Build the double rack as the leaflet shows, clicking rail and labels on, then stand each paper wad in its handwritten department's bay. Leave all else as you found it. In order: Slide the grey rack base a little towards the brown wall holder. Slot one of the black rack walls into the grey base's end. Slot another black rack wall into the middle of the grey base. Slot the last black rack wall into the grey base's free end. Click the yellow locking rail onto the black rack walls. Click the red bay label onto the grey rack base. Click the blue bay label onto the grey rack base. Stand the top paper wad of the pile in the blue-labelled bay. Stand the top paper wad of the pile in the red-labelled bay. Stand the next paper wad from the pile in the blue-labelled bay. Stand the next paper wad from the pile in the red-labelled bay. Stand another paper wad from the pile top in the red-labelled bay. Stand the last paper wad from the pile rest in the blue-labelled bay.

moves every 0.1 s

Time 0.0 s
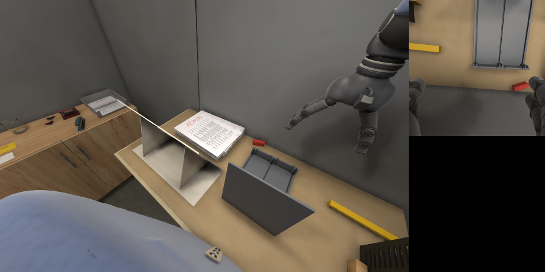C544 R593570325500600499422501562152t500408677i515590678m485590678e650462234 E539544

R498499500
E490503
E466510
E433519
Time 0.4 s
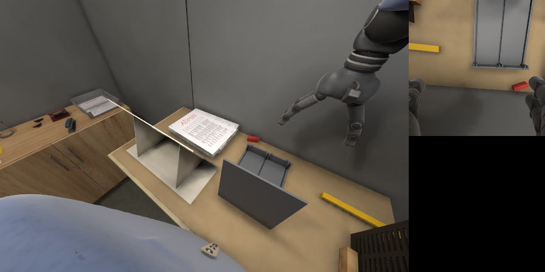C545 R585570332500600499417501556152t500408677i515590678m485590678e649462246 E534545

E402528
E383533
E381534
E396529
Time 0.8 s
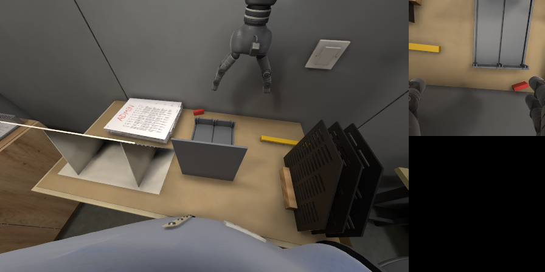C553 R527567361500600500401501510152t500408677i515590678m485590678e624459315 E506553

E427521
hold
hold
hold
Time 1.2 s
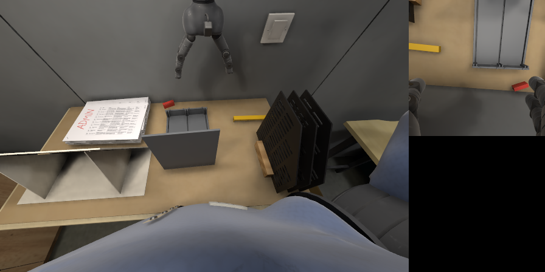C556 R502566364501600500400501492152t500408677i515590678m485590678e606458338 E495556

hold
hold
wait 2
R492496497500491500500t500508500i500492500m500492500
R483494496500480500500t500512500i500488500m500488500
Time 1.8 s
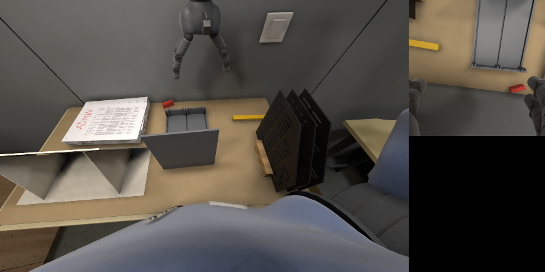C556 R499565364500600500402500481151t500413677i515586679m485586679e604458338 E495556

R474492495501470500500t500511500i500489500m500489500e479490500
R468490494501462500500t500509499i500490499m500490499e474486498
R466488493500458500500t500507499i500490499m500490499e472486497
R466488492500457500500t500506500i500489500m500489500e471488497
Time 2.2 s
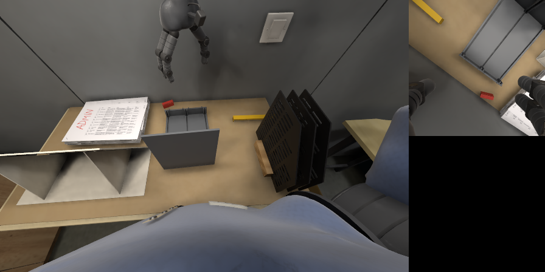C556 R486561361501600500429501430124t500425676i515571678m485571678e592451337 E495556

R466489493500458501500t500506500i500488500m500488500e472488496
R467489493500458501500t500507500i500488500m500488500
R466489493501458501500t500508500i500488500m500488500
R466489492501458500500t500508500i500488500m500488500e470487492
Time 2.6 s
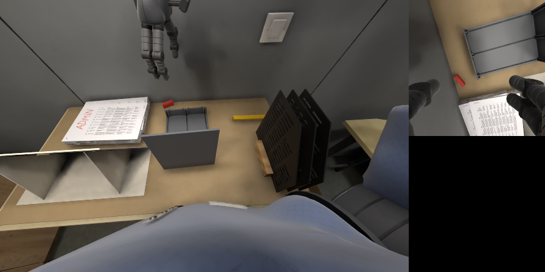C556 R471557359500600500486500401102t500433677i515557678m485557678e579445334 E495556

R467489493500460500500t500508500i500488500m500488500e471487490
R471490494500464501500t500509500i500488500m500488500e476490492
R479493495500474501500t500509500i500488500m500488500
R488496497501485501500t500510500i500488500m500488500
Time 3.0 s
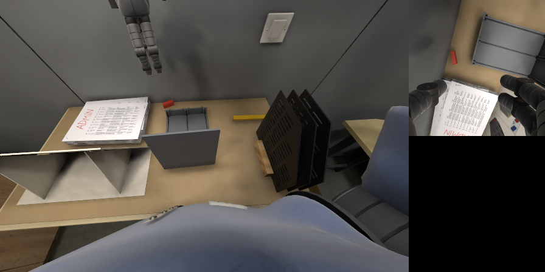C556 R461553357500600500533500406078t500443677i515543678m485543678e568440330 E495556

R495498498501493501500t500509500i500488500m500488500
Rt500511500i500488500m500488500
Rt500512500i500488500m500488500
R498499499t500512500i500489500m500489500
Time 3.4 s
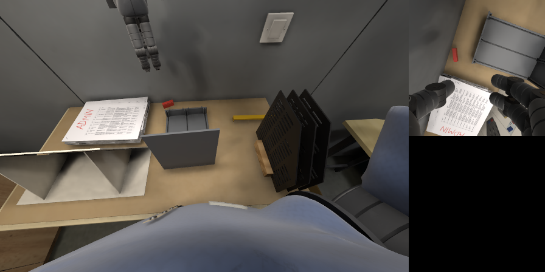C556 R460553357500600500536500407051t500456677i515529678m485529678e567440330 E495556

Rt500512500i500495500m500495500
Rt500512500i500496500m500496500
R499498498t500512500
R498498497t500503499i500496499m500496499
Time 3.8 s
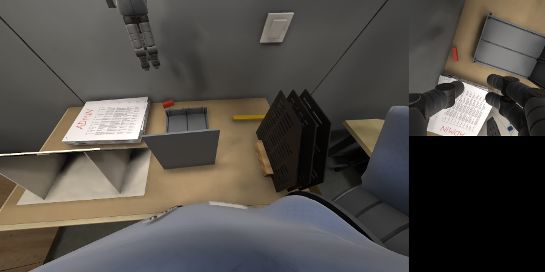C556 R460553357500600500536500407031t500471677i515524678m485524678e567440330 E495556

Rt500512496i500488497m500488497
Rt500502500i500499500m500499500
Rt500512497i500493498m500493498
Rt500499502i500506502m500506502
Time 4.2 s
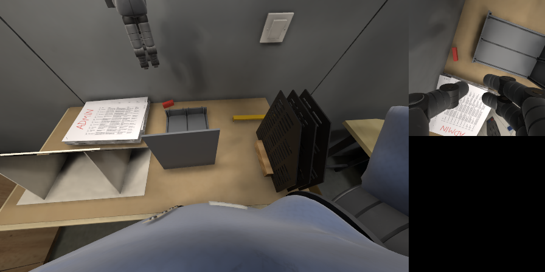C556 R460553357500600500536500407017t500478675i515518677m485518677e567440330 E495556

B497501498
B489503492
B477505484
Ri500501500m500501500 B464508475
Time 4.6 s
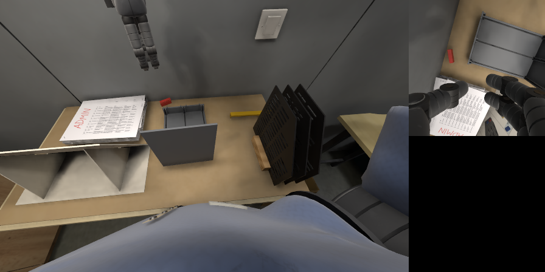C557 R460553355500600500536500407025t500475677i515523678m485523678e566439330 E495556

B454512468
B447514463
B443515460
B442515459
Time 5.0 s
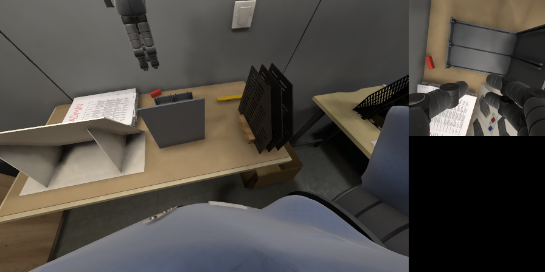C556 R460553356500600501536501407026t500475677i515523678m485523678e565440334 E495556

B444514460
B450513465
B459511471
B468508477
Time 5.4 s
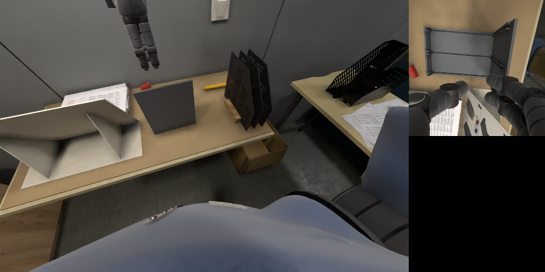C556 R460553357499600501536501407026t500475677i515523678m485524678e565440334 E495556

B480504486
hold
hold
hold
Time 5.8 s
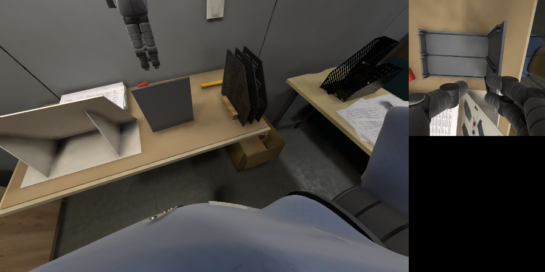C556 R460553357499600500536500407026t500475677i515523678m485524678e566440330 E495556

hold
hold
hold
hold
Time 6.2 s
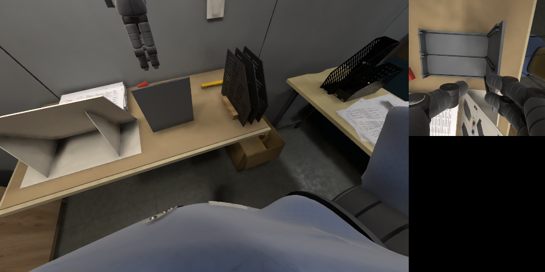C556 R460553357500600501536501407026t500475677i515523678m485524678e567440330 E495556

hold
hold
hold
hold
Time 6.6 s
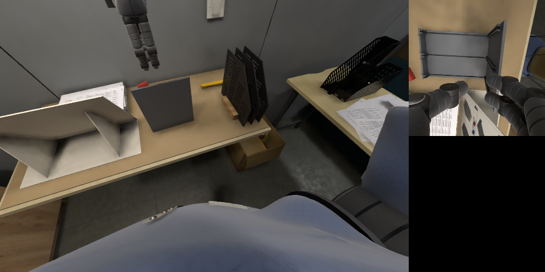C556 R460553357500600500536500407026t500475677i515523678m485524678e567440330 E495556

R499496498
R499492499e500494502
R499488499e500489502
R499485498e500486502
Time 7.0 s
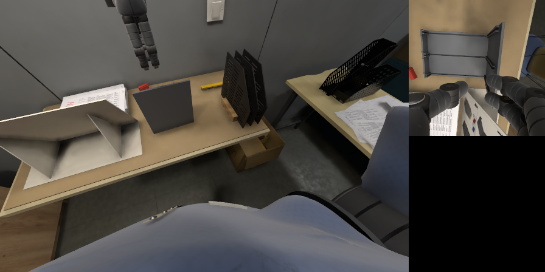C556 R460553357500600500536500407026t500475677i515523678m485524678e567440329 E495556

R499482498e500484502
R499477499e500481501
R499474499e500479500
R499474498e500479500
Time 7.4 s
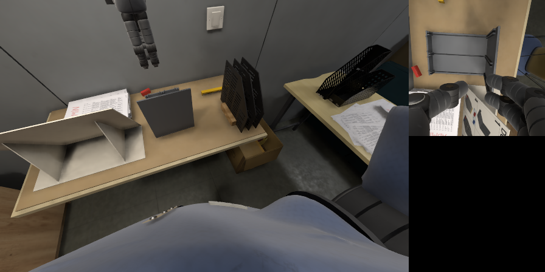C556 R460551357500600500536501407026t500475677i515523678m485523678e567440329 E495556

R499478498e500480501
R498479499e500481501
R498480499e500482502
R499479498e500481502
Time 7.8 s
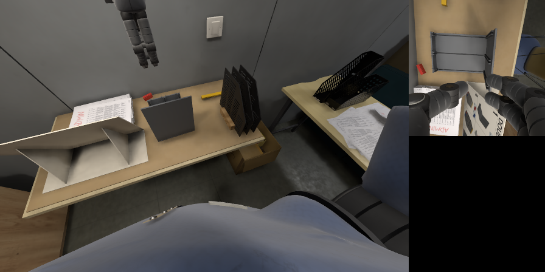C556 R460551357500600500536500407026t500475677i515523678m485523678e567440329 E495556

R499479498e500481502
R499479499e500481502
R499479499e500481502
R499478498e500480501
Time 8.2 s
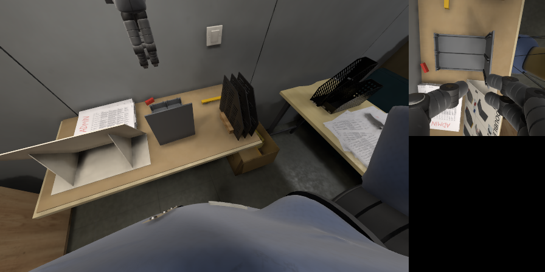C556 R460551357500600500536500407026t500475677i515523678m485524678e567440329 E495556

R499478498e500480501
R499478498e500481501
R499479499e500482502
R498480499e500482502
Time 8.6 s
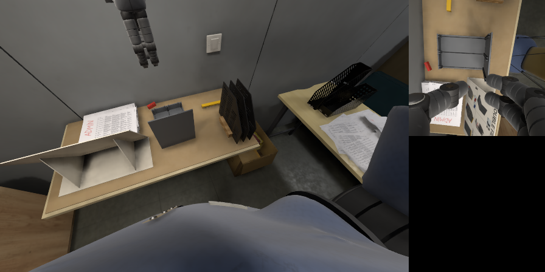C556 R460551357500600500536501407026t500475677i515523678m485523678e567440329 E495556

R498481498e500482502
R499479498e500481502
R499478498e500480502
R499478498e500481502
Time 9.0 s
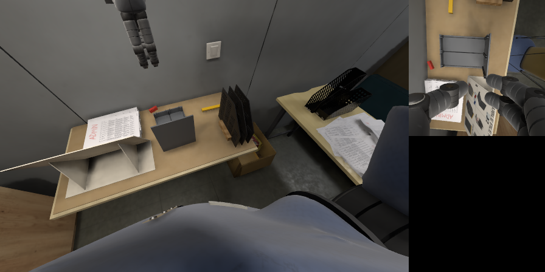C556 R460551356500600500536500407026t500475677i515523678m485523678e567440329 E495556

R499478499e500481501
R499479499e500481501
R498480498e500482502
R498481498e500482502
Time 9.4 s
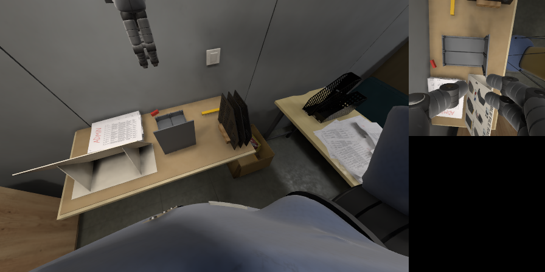C556 R460551356499600500536501407026t500475677i515523678m485524678e567440329 E495556

R499481499e500482502
R499480499e500482502
R499479498e500481502
R498479498e500481502
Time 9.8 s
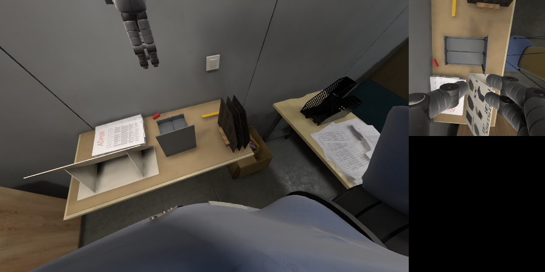C556 R460552356500600500536500407026t500475677i515523678m485524678e567440329 E495556

R498481498e500482503
R499485498e500483504
R499489499e500488503
R498493499e500495502
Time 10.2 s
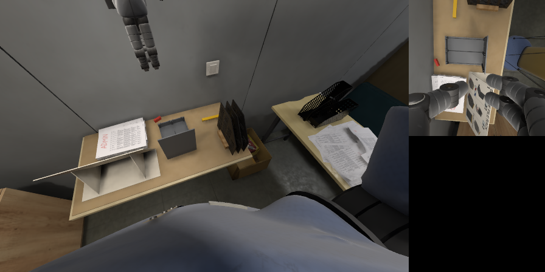C556 R460553357500600500536500407026t500475677i515523678m485523678e566440330 E495556

hold
hold
R498510503
R496524509
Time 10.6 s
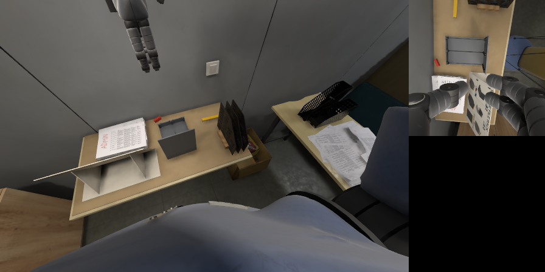C556 R460557358500600500536500407026t500475677i515523678m485524678e566441331 E495556

R493539516
R491550521e485525528
R491555522e483528529
R492555522e484531529
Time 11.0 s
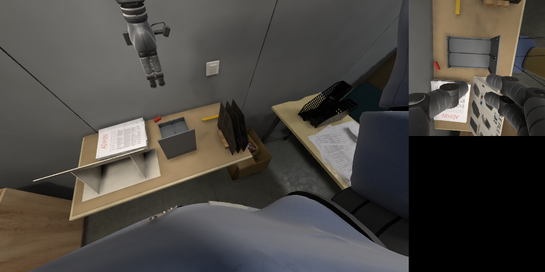C556 R457579367500600500536500407026t500475677i515524678m485524678e559451342 E495556

R492556521e483534529
R492555521e483535528
R493556522e482536527
R492557523e481537525
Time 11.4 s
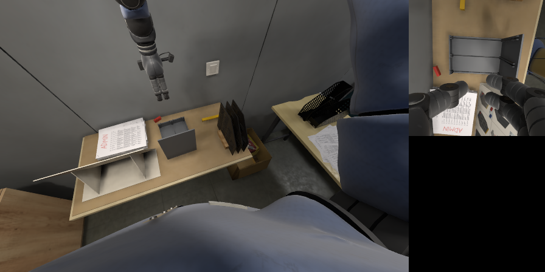C556 R454605378500600499536499407026t500475677i515524678m485524678e551466354 E495556

R492556523
R491557523
R492556523
R492557522e479542519
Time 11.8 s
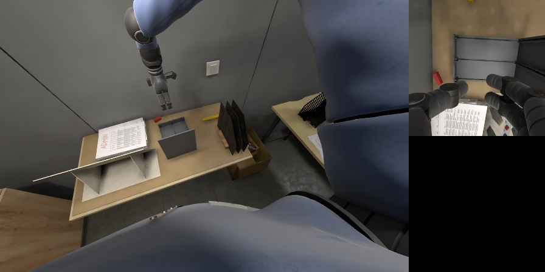C557 R451630388500600499536499407026t500475677i515524678m485524678e542484363 E495556

R492556522e479541516
R492556522
R492556523
R492556523
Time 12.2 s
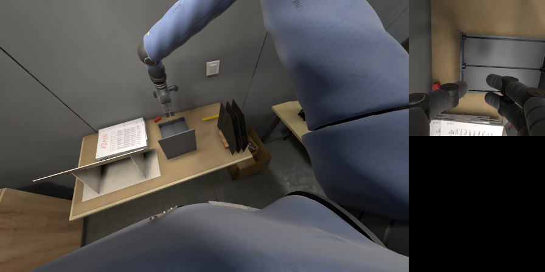C557 R447656399500600499536499407026t500475677i515524678m485524678e534503370 E495556

R493553523e490558515
R493547520e499567516
R496535514e499550510
R498523508e496529504
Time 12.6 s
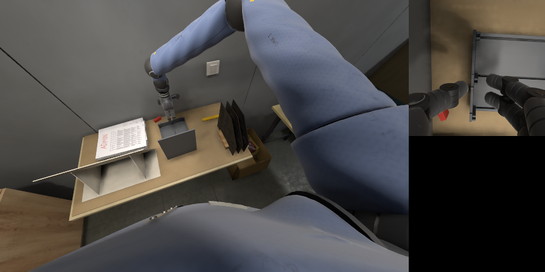C557 R445675407500600499536499407026t500475677i515524678m485524678e531526375 E495556

R497508503502499500500
hold
hold
R500499499
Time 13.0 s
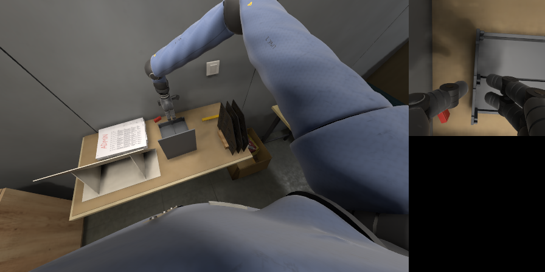C556 R445676408500600500537500407026t500475677i515524678m485524678e530528376 E495556

R500500500
hold
hold
R500499499
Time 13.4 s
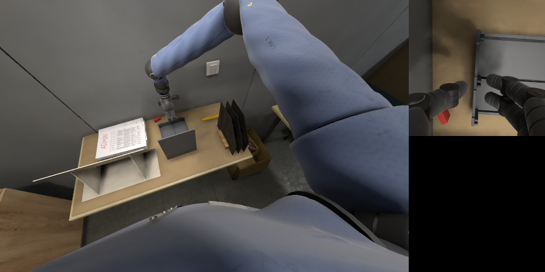C557 R445676408500600500537500407026t500475677i515524678m485524678e530528376 E495556

hold
R499499499
hold
hold
R498507498
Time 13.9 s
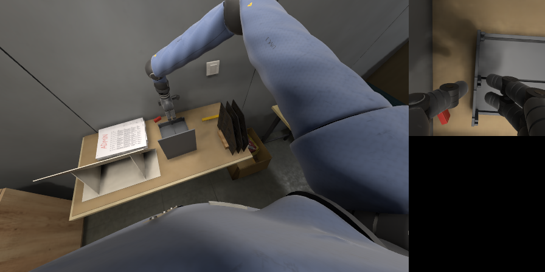C557 R445677408500600501537501407026t500475677i515524678m485524678e530528376 E495556

R496515497
R496518498e496525502
R498517499t500504500i500495500m500495500e501529503
R500514498t500505500i500494500m500494500e501523502
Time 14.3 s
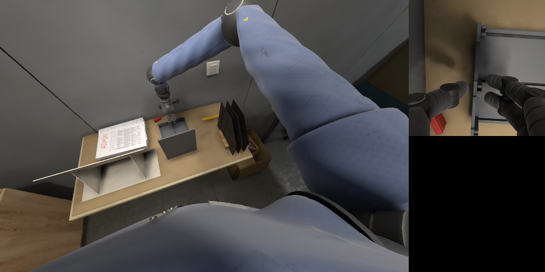C557 R444685407500600500537500407022t500477677i515522678m485522678e530537377 E495556

R499510499500500500500t500505500e499515501
R499504499t500505500i500494500m500494500
Rt500505500i500494500m500494500
Rt500505500i500494500m500494500
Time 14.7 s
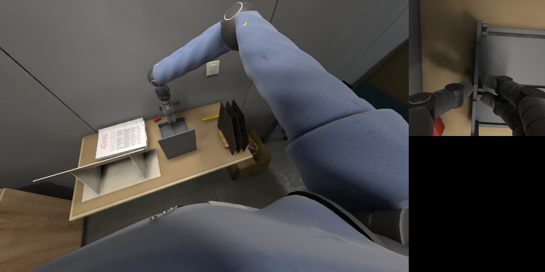C557 R444687407500600500537500407010t500483677i515515678m485516679e530540377 E495556

Rt500505500i500494499m500500499
Rt500500499i500494500
Rt500499500i500495500
Rt500513494i500492496m500487495
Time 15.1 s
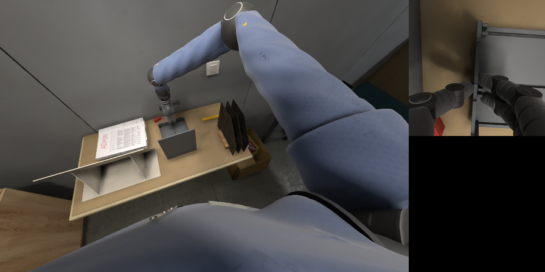C557 R444687407500600500537500407007t500483677i515510679m485517678e530540377 E495556

Rt500526488i500483491m500477492
Rt500526487i500483490m500478491
Ri500483491m500480492
R504499500500502500500t500529484i500479489m500476489
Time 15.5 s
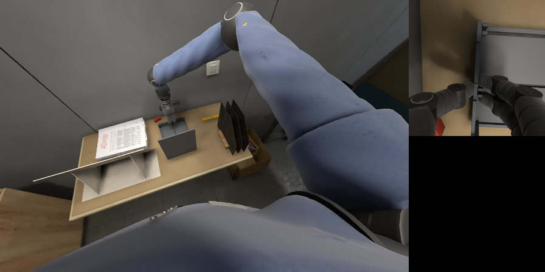C557 R444687407500600500537500407002t500486676i515509677m485513678e530540377 E495556

R512499502500505500500t500532481i500477487m500474487
R521499504500507499500t500533481i500476487m500473487
R527498506500508499500
R529498507501509500500
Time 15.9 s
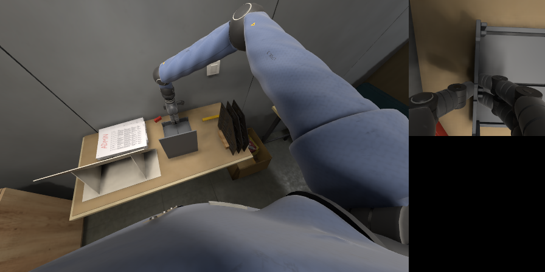C557 R452687409500600500526500404001t500487676i515508677m485513677e537541378 E495556

R529498507501509500500
R526498506500507499500
R520498505500505499500
R513498503501504499500
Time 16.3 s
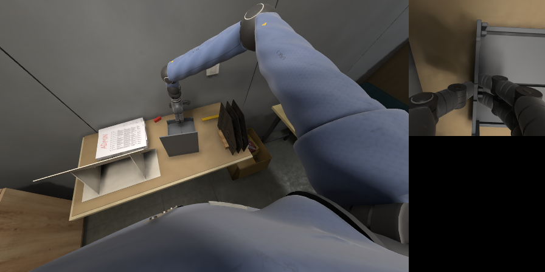C557 R459687411499600500516500401001t500487676i515508677m485513677e545541379 E495556

hold
R504498501
hold
hold
R500499499500500500500
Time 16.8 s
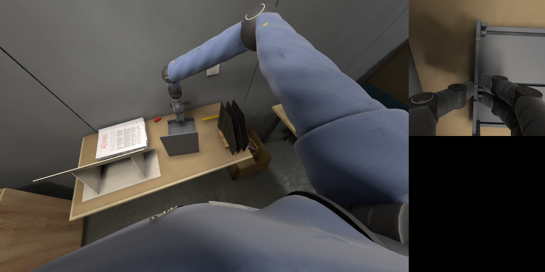C557 R460687412500600500515500401001t500487676i515508677m485513677e547542379 E495556

hold
hold
Ri500475486m500478489
R499499499500500500500
